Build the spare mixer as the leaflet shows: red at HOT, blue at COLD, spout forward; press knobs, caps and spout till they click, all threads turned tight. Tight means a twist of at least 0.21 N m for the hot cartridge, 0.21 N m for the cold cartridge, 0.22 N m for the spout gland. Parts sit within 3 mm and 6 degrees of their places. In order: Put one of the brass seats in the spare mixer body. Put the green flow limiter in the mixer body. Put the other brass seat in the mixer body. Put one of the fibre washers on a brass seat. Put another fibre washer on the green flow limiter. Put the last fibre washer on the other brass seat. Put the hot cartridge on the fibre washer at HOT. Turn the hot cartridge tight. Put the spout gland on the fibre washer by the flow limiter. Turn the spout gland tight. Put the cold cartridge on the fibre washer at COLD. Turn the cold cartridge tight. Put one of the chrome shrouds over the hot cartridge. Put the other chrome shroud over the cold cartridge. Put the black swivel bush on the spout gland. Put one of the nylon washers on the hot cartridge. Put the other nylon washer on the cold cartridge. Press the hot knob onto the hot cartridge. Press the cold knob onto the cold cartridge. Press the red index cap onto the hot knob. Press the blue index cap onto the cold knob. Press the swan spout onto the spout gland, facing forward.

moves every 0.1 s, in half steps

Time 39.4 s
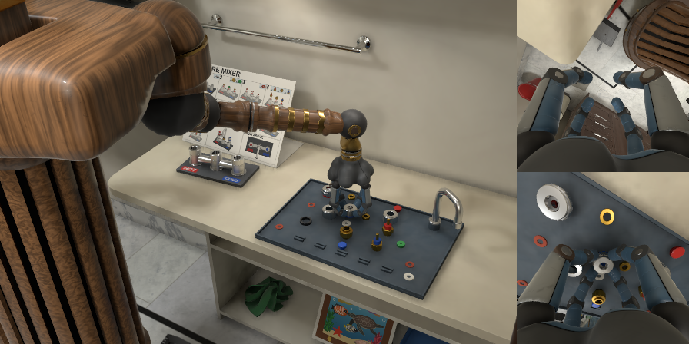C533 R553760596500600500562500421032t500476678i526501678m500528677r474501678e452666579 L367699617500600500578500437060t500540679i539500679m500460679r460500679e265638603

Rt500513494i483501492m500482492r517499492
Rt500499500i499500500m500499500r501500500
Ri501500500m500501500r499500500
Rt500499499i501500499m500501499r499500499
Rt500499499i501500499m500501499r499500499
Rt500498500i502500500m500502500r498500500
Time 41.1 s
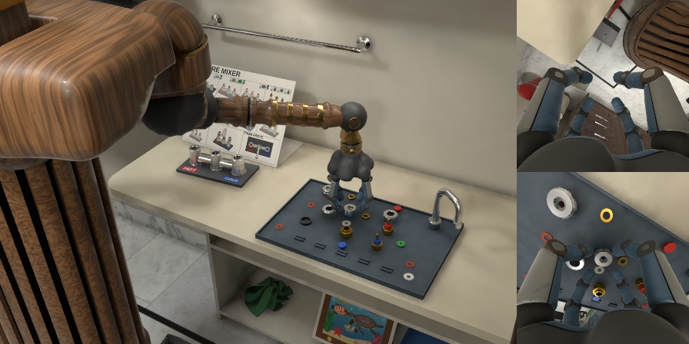C533 R552754596500600500562500421056t500463679i537500679m500538679r462500679e451664580 L367699617500600500578500437060t500540679i539500679m500460679r460500679e265638603

R500488497
R500494497
hold
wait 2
Rt500496502i506500502m500504501r494500502
Rt500479506i525500505m500521505r475500505
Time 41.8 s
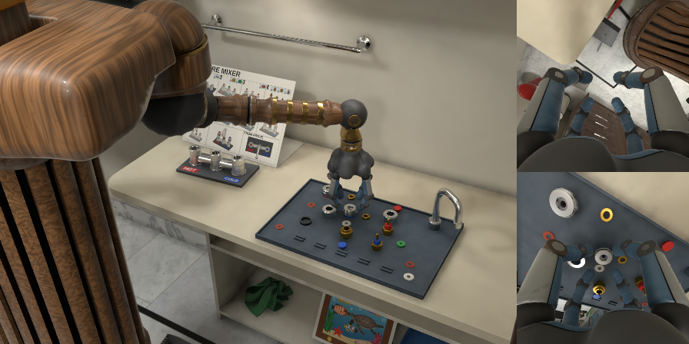C533 R552753596500600500562500421057t500462679i538500679m500538679r461500679e451663581 L367699617500600500578500437060t500540679i539500679m500460679r460500679e265638603

Rt500457506i573500499m500546505r428500499
Rt500441500i582500489m500560500r418500489
Rt500454495i571500478m500551495r432500481
Rt500472494i542500478r457500478
Rt500487496i520500487
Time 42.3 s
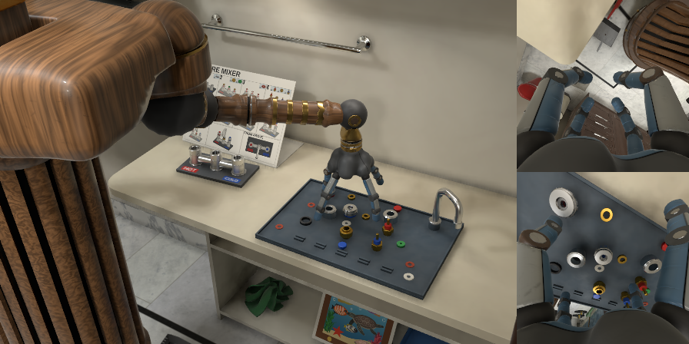C533 R552753596500600500562500421192t500395681i635500666m500607681r366500667e451663581 L367699617500600500578500437060t500540679i539500679m500460679r460500679e265638603

Ri511500492m500503498r488500490
Ri506500495
Rt500502500
R503498497500504500500t500509500m500495500
R505498496500510500500t500513500m500489500e507490505
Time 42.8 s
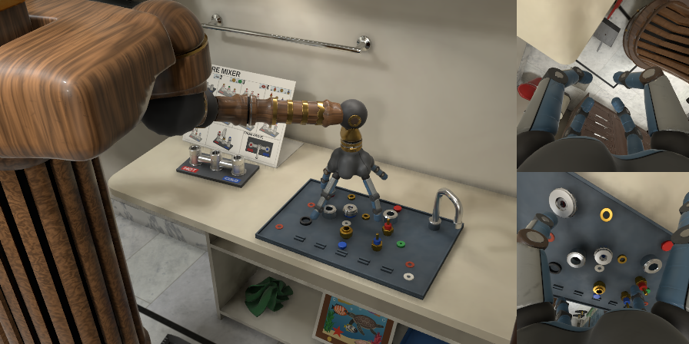C533 R553753596500600500561500421195t500393679i646500658m500608679r359500662e451663581 L367699617500600500578500437060t500540679i539500679m500460679r460500679e265638603

R506498495500516500500t500511500m500488500e509486508
R508496494500524500500t500508500m500489500
R512494493500530500500t500506500m500489500
R514494491500534500500t500505500m500489500
R512494490500534500500t500506500m500489500
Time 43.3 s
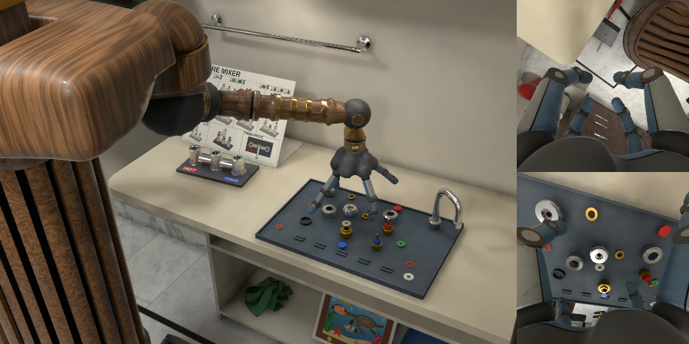C533 R555752595500600500540500408161t500408679i646500657m500589679r359500662e454660583 L367699617500600500578500437060t500540679i539500679m500460679r460500679e265638603

R511494491502534499500t500507500m500489500
R512494493502536499500t500508500m500489500
R512496493500536500500t500508500m500488500
R514496491500536500500t500508500m500488500
R512494490500536500500t500508500m500488500e519482508
